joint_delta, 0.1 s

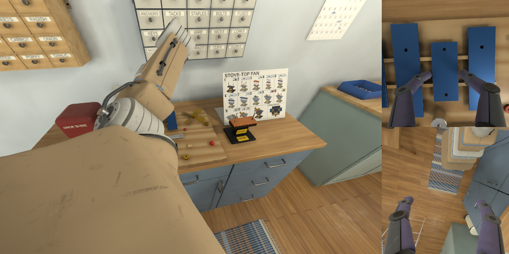R joints 134 27 -94 120 -84 41 94, 295 -181 255, 0 0 -100, 0 100 0, 126, tips 0 -74 146, 0 74 147. L joints 122 42 107 103 43 -1 -71, 128 705 31, 6 25 -97, 97 -24 0, 57, tips 0 37 146, 0 -36 147. Torso joints 539. Base. Head 65 42. Camera 53 78 520, 31 67 -67, 91 -42 0

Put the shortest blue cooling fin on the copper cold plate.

Ri500500500 L499500501500500500500498t500497500i500502500 B500500500
